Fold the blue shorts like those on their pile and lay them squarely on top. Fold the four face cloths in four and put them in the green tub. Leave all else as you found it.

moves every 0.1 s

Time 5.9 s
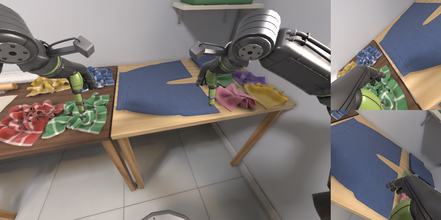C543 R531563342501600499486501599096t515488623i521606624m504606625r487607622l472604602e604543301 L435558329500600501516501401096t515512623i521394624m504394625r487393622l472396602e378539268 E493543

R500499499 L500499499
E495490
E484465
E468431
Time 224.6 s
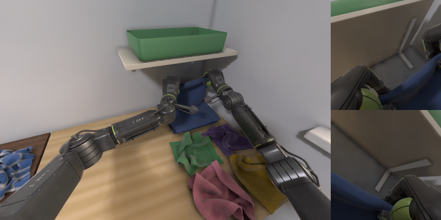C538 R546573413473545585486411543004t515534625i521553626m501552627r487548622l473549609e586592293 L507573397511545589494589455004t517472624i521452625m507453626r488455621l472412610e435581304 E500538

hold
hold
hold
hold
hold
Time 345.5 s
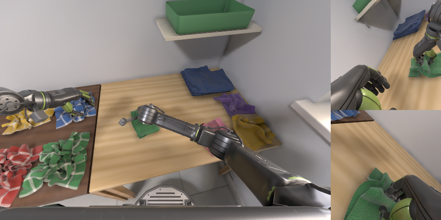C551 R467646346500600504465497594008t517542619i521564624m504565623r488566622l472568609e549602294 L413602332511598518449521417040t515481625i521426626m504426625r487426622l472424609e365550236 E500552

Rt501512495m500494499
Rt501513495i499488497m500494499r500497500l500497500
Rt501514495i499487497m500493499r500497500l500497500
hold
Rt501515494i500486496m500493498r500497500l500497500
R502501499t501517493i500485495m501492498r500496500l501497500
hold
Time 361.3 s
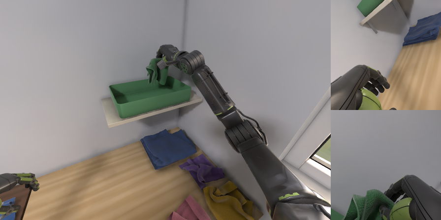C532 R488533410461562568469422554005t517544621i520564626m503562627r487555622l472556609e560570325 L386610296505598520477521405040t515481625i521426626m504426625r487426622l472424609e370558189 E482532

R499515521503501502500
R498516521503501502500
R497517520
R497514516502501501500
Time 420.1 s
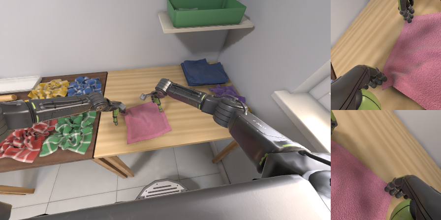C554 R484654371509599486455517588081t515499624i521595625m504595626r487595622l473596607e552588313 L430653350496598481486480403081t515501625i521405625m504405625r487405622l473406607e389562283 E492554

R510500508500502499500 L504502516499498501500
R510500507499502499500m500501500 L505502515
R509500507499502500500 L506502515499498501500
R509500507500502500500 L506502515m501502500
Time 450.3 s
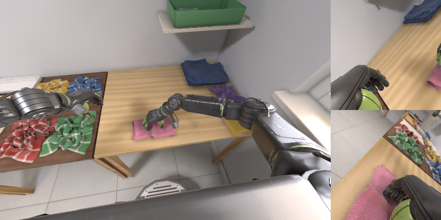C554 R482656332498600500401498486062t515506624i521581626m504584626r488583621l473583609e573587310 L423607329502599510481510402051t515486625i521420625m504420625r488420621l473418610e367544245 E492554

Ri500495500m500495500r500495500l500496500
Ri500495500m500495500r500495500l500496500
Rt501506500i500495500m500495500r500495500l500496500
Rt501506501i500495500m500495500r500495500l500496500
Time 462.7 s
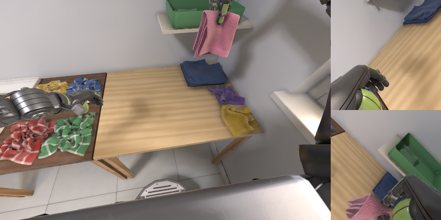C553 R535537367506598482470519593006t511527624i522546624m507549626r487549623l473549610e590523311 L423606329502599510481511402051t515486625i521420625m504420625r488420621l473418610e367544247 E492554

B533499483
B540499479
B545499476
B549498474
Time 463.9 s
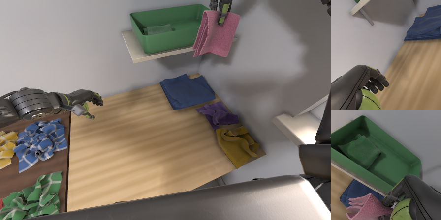C554 R535538366506598482470519593006t510527624i522546624m507549626r487549623l473549610e591523308 L423607328502600510481510402051t515486625i521420625m504420625r488420621l473418610e367544243 E492554

B519500490
B510500495
hold
hold
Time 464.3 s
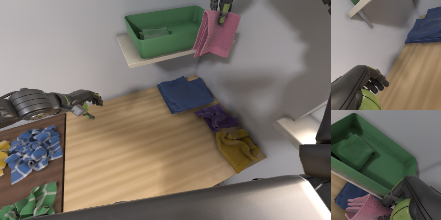C554 R535538366506598482470519593006t510527624i522546624m507549626r487549623l473549610e591523308 L423607327502599510481510402051t515486625i521420625m504420625r488420621l473418610e367544243 E492554

hold
hold
hold
hold
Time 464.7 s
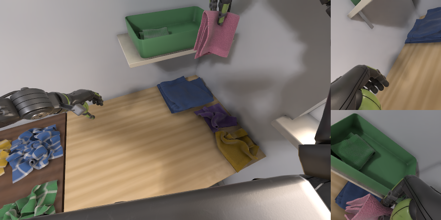C554 R535538367506598482470519593006t510527624i522546624m507549626r487549623l473549610e590523310 L423607329502599510481510402051t515486625i521420625m504420625r488420621l473418610e367544245 E492554

hold
hold
hold
hold
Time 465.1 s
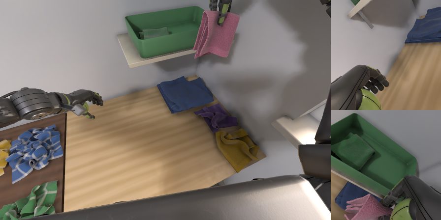C554 R535538367506598482470519593006t510527624i522546624m507549626r487549623l473549610e590523309 L423607328502599510481510402051t515486625i521420625m504420625r488420621l473418610e367544245 E492554

hold
E497493
E487471
E474443
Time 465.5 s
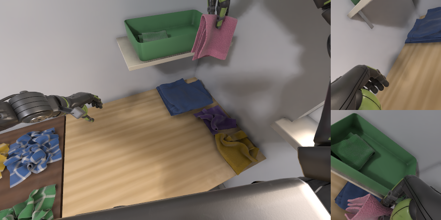C552 R533538367506598482468519593006t510527624i522546624m507549626r487549623l473549610e589524310 L421607327502599510483510402051t515486625i521420625m504420625r488420621l473418610e367544242 E491552

E465423
E465423
E475445
hold
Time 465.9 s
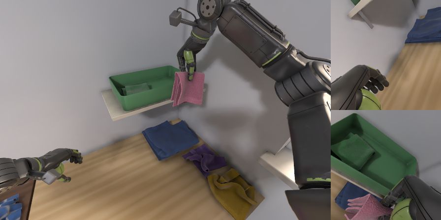C534 R514545366509598483456519587006t510527624i522546624m507549626r487549623l473549610e577531318 L409614311501599510497510401051t515486625i521420625m504420625r488420621l473418610e366551219 E483534

hold
hold
hold
hold
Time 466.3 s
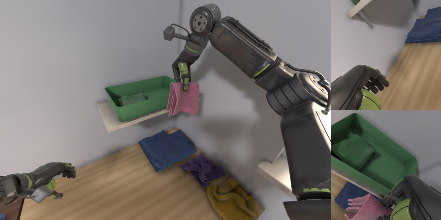C532 R511546366509598483454519587006t510527624i522546624m507549626r487549623l473549610e576532319 L407615309500599510498510401051t515486625i521420625m504420625r488420621l473418610e366552216 E482532

hold
R499500503
R497501507501500500500
R494502512501499501500
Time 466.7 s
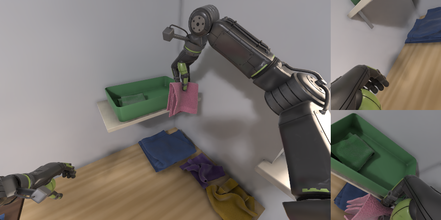C532 R510546368509598484454519587006t510527624i522546624m507549626r487549623l473549610e574532319 L407615309500599510499510401051t515486625i521420625m504420625r488420621l473418610e366552216 E482532

R492502515502499501500
R491503516
R492503516502500501500
R492502516503499501500
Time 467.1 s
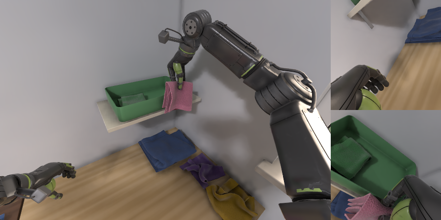C532 R506548375508599486453516587006t510527624i522546624m507549626r487549623l473549610e569532321 L407615309500599510499510401051t515486625i521420625m504420625r488420621l473418610e367552216 E482532

R492501516503499501500
R492501516503500502500
R492501516503501502500
R492502517503501502500
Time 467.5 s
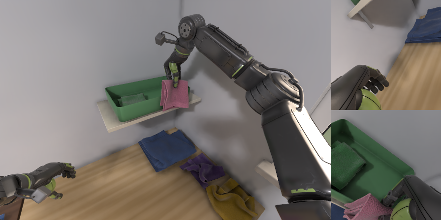C532 R502549382506599489452512587006t510527624i522546624m507549626r487549623l473549610e563532322 L407615309500599510498510401051t515486625i521420625m504420625r488420621l473418610e367552216 E482532

R491503517503500501500
R492504516503500501500m498489494
R492505516504500501500
R492506516504500502500
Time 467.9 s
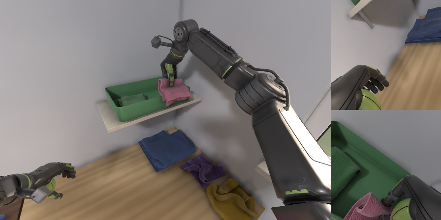C532 R498551390504600494452508587006t510527624i522546624m508549627r487550623l473549610e557533324 L407615309500599510499510401051t515486625i521420625m504420625r488420621l473418610e367552216 E482532

R493507515503500502500
R494508514503500502500
R494508514
R494510513503500501500
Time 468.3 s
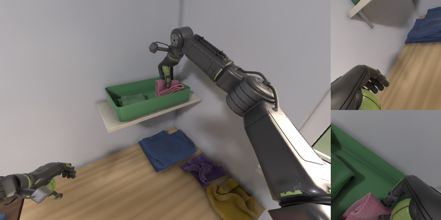C532 R494555397502600497451504587006t510527624i522546624m508549627r487550623l473549610e551535324 L407615308500599510499510401051t515486625i521420625m504420625r488420621l473418610e367552216 E482532

R494512512503500501500 L501499499
R495513511503500502500
R495513511503500502500
R495515511503501501500
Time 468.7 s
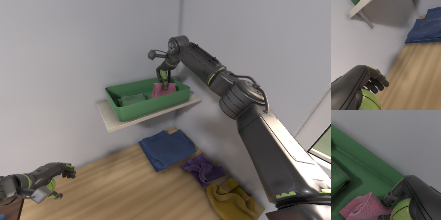C532 R491561403500600501451499587006t510527624i522546624m508549627r487550623l473549610e548538325 L407615308500599510499510401051t515486625i521420625m504420625r488420621l473418610e367552216 E482532

R495514510502500501500
R497511507501500501500
R498508504501500501500
R500504502
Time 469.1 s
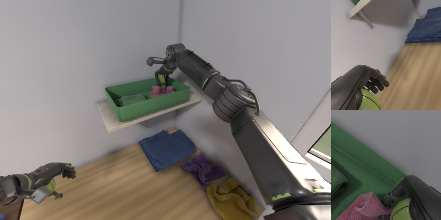C532 R488567407499600502451497587006t510527624i522546624m508549627r487550623l473549610e545541325 L407615308500599510499510401051t515486625i521420625m504420625r488420621l473418610e367552216 E482532

hold
R501499498501500500500
hold
R502500499
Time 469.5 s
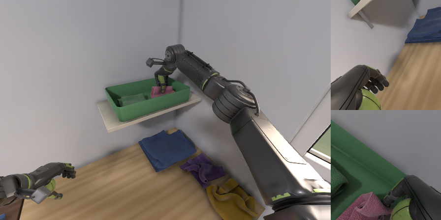C532 R488567407499600503451497587006t510527624i522546624m508550627r487550623l473549610e544541326 L407615308500599510499510401051t515486625i521420625m504420625r488420621l473418610e367552216 E482532

hold
hold
hold
R503500499e499497500
hold
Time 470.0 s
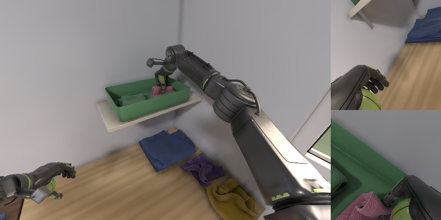C532 R489567407499600503451497587006t511527624i522546624m508550627r487550623l473549610e545540326 L407615308500599510499510401051t515486625i521420625m504420625r488420621l473418610e367552216 E482532

hold
hold
hold
R501499500t507529490i497489495m496491495r500500499l499502500
R500498500t506515496i499505501m496504498r500506499l496512501
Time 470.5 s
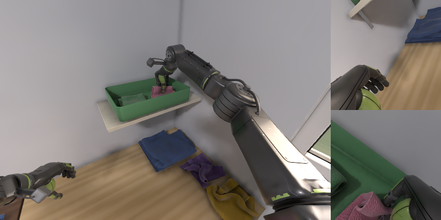C532 R489567408499600503452497587006t510527624i524546624m506550627r487551623l472550610e545540325 L407615308500599510499510401051t515486625i521420625m504420625r488420621l473418610e367552216 E482532

R500498500501500501500t505497500i500524503m497520499r499521499l497523501
R500498501t504491500i498526502m500522499r500523499l501526499
R500499501501500501500t504486501i498526498m500518499r501519499l503514499
R499498500i498514497m500512499l502508499
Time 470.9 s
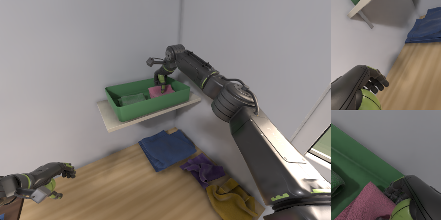C532 R488567408497600504451495587040t515519624i522574626m504573625r487574622l472575609e544540325 L407615308500599510499510401051t515486625i521420625m504420625r488420621l473418610e367552216 E482532

R500498500501500500500t500496500i498506499m500505500r501504500l501504500
R500497501i499500500m500502500
R501498501501500501500t500501500
R501498500t500501500
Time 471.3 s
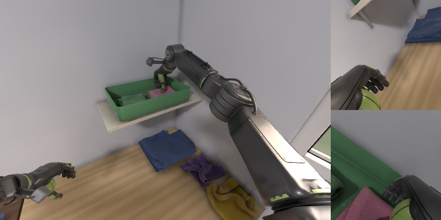C532 R487566410497600505451494587045t515517624i521576625m504576625r488576622l473578610e542540325 L407615308500599510499510401051t515486625i521420625m504420625r488420621l473418610e367552216 E482532

R501499501501500500500
R500498501502500500500
R500498500
R500498500
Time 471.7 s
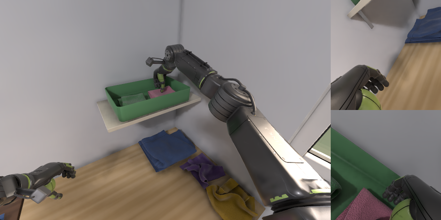C532 R487566411497600507451492587044t515517624i521576625m504576625r488576622l473578610e541540325 L407615308500599510499510401051t515486625i521420625m504420625r488420621l473418610e367552216 E482532

R500498501501500501500
hold
R502499500
hold
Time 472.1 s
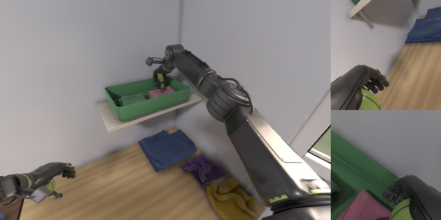C532 R486565411496600508452491587044t515517624i521576625m504576625r488576622l473578610e540539325 L407615308500599510499510401051t515486625i521420625m504420625r488420621l473418610e367552216 E482532

hold
hold
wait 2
R502499497
hold
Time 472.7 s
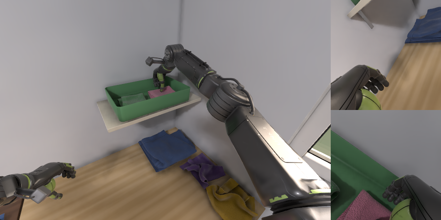C532 R486565411496600508451491587044t515517624i521576625m504576625r488576622l473578610e540539325 L407615308500599510499510401051t515486625i521420625m504420625r488420621l473418610e367552216 E482532

hold
hold
R502492497
R502484495499500500500
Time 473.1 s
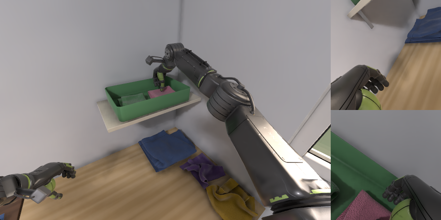C532 R486563411496600507452492587044t515517624i521576625m504576625r488576622l473578610e540539325 L407615308500599510499510401051t515486625i521420625m504420625r488420621l473418610e367552216 E482532

R503475492
R503471488499500499500
R505469484498500499500
R507470481497499499500
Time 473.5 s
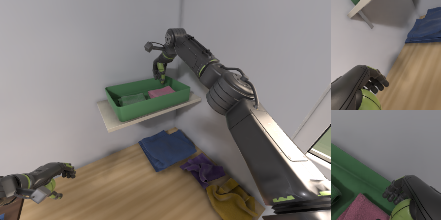C532 R488551406497600505451494587044t515517624i521576625m504576625r488576622l473578610e538532323 L407615308500599510499510401051t515486625i521420625m504420625r488420621l473418610e367552216 E482532

R509472479497499498500
R510475477497499498500
R511480475497499498500
R512485473496498499500e523494499
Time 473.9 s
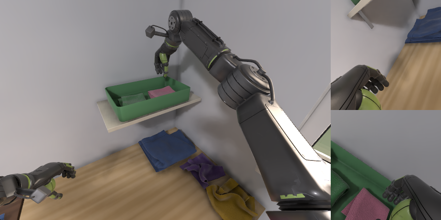C532 R492541396500600501450500587044t515517624i521576625m504576625r488576622l473578610e544527322 L407615308500599510499510401051t515486625i521420625m504420625r488420621l473418610e367552216 E482532

R514490471496497499500e527496499
R515492471497497498500
R514496476497497498500
R510497482
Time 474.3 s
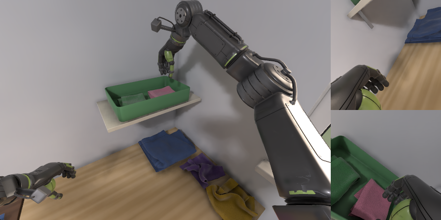C532 R497539386503600497446504584044t515517624i521576625m504576625r488576622l473578610e556527322 L407615308500599510498510401051t515486625i521420625m504420625r488420621l473418610e366552216 E482532

R506499490498499500500
R502500496499499500500
hold
hold
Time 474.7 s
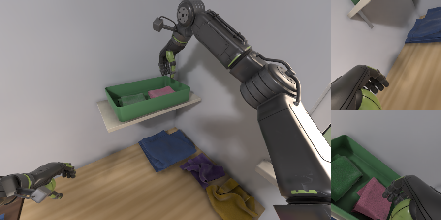C532 R498539384503600496446505584044t515517624i521576625m504576625r488576622l473578610e559527321 L407615309500599510499510401051t515486625i521420625m504420625r488420621l473418610e367552216 E482532

hold
hold
B497500502
B488500506
B476500512
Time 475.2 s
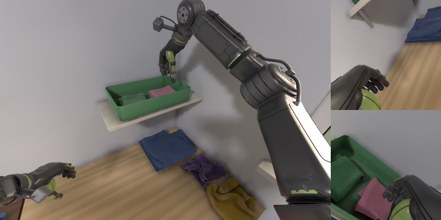C532 R498539384503600495446506584044t515517624i521576625m504576625r488576622l473578610e559527320 L408615308501600510498510400051t515486625i521420625m504420625r488420621l473418610e367552214 E482532

B464500519
B453499525
B445499528
B440499531
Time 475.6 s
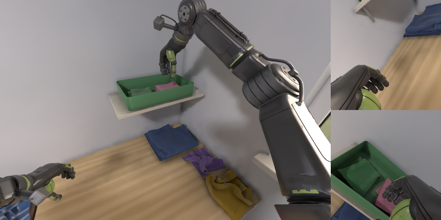C532 R499538383503600496446505584044t515517624i521576625m504576625r488576622l473578610e560527321 L408615307500599510499510401051t515486625i521420625m504420625r488420621l473418610e367552215 E482532

B437499533
B437498533
B439499531
B445499529
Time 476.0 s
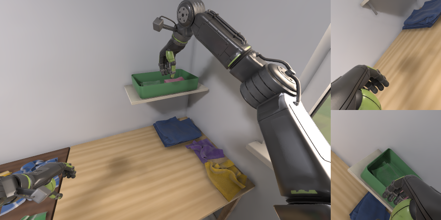C532 R498538384503600496446505584044t515517624i521576625m504576625r488576622l473578610e559527322 L407615309500599510498510401051t515486625i521420625m504420625r488420621l473418610e367552217 E482532

B453499525
B463499519
B474500513
B487500507
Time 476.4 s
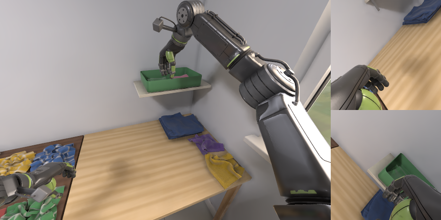C531 R498538385503600496446505584044t515517624i521576625m504576625r488576622l473578610e557527323 L407615310500599511499511401051t515486625i521420625m504420625r488420621l473418610e366552219 E482532

hold
hold
hold
hold
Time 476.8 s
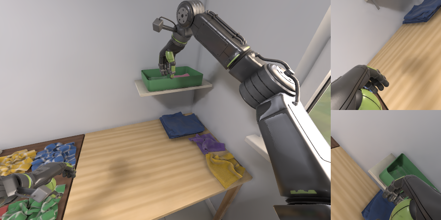C532 R498539385503600495446506584044t515517624i521576625m504576625r488576622l473578610e558527321 L407615309501600510499510400051t515486625i521420625m504420625r488420621l473418610e367552216 E482532

hold
hold
hold
hold
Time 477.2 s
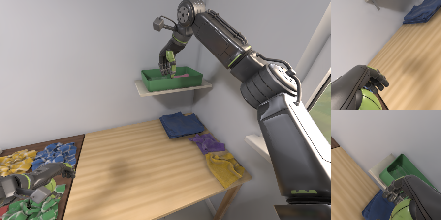C532 R498538384503600496445505584044t515517624i521576625m504576625r488576622l473578610e558527322 L407615309500599510499510401051t515486625i521420625m504420625r488420621l473418610e366552217 E482532

R501500500
R501499499 E505510
E515533
L501498498 E528561
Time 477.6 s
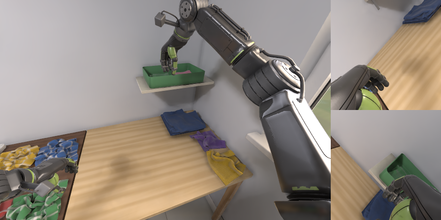C534 R501538384503600496447505585044t515517624i521576625m504576625r488576622l473578610e561526320 L409614311501599510496510401051t515486625i521420625m504420625r488420621l473418610e366551219 E483535

E536579
E534575
E523550
hold
